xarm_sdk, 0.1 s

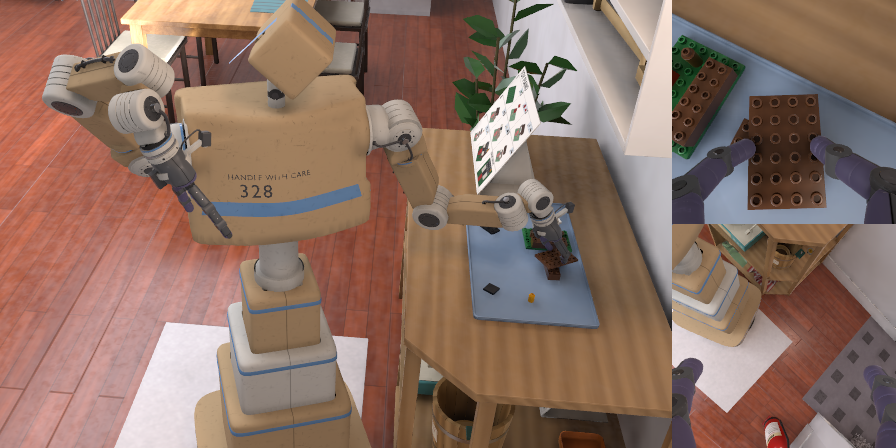R 370 -194 1286, 2 40 -92, 92 36 18, 126, tips 0 -74 146, 0 74 147. L 80 736 847, -9 47 -88, 98 19 0, 44, tips 0 29 146, 0 -31 147. Base. Camera 1524 -268 2058, -80 22 -57, 25 97 2
right.set_servo_cartesian([370.0, -193.7, 1286.4, 168.9, -20.9, 115.5])
right.set_gripper_position(850)
right.move_thumb(0.0, -74.4, 146.1)
right.move_index(0.0, 73.6, 146.7)
left.set_servo_cartesian([79.6, 735.7, 846.8, -180.0, -28.6, 100.7])
left.set_gripper_position(296)
left.move_thumb(0.0, 29.5, 145.9)
left.move_index(0.0, -31.0, 146.6)
base.move(0.0, 0.0, 0.0)

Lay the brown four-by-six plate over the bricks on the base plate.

right.set_servo_cartesian([369.9, -193.6, 1286.6, 168.8, -20.9, 115.5])
left.set_servo_cartesian([43.7, 750.0, 846.3, -179.4, -28.7, 90.9])
left.set_gripper_position(195)
left.move_thumb(0.0, 16.1, 142.6)
left.move_index(0.0, -9.7, 140.6)
